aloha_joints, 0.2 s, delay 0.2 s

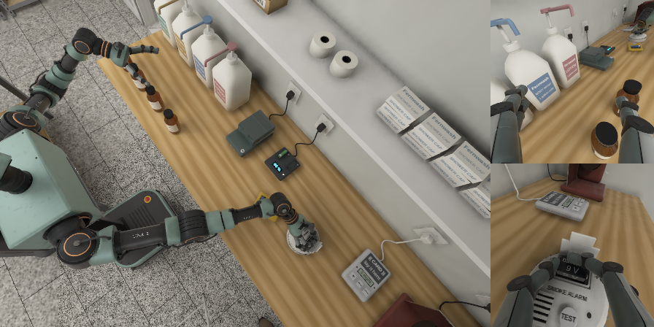R joints 68 24 22 -40 -64 144, 688 -678 61, 17 -80 -57, -93 -33 19, 27, tips 0 -27 149, 12 1 142, -12 33 149. L joints 28 54 115 84 -68 63, 579 271 236, 67 -60 -44, -73 -65 -22, 126, tips 0 75 145, 12 -74 147, -12 -74 147. Torso joints 645. Camera 418 -502 1054, 25 23 -94, 79 -61 6
[0.496, 0.943, 2.006, 1.469, -1.185, 1.102, 1.00, 0.000, 0.075, 0.145, 0.012, -0.074, 0.147, -0.012, -0.074, 0.147, 1.190, 0.418, 0.391, -0.705, -1.117, 2.510, 0.21, 0.000, -0.027, 0.149, 0.012, 0.001, 0.142, -0.012, 0.033, 0.149, 0.645]

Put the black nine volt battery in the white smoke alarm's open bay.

[0.497, 0.940, 2.005, 1.467, -1.187, 1.101, 1.00, 0.000, 0.075, 0.145, 0.012, -0.074, 0.147, -0.012, -0.074, 0.147, 1.189, 0.419, 0.390, -0.704, -1.118, 2.509, 0.28, 0.000, -0.034, 0.147, 0.012, 0.001, 0.142, -0.012, 0.039, 0.149, 0.645]
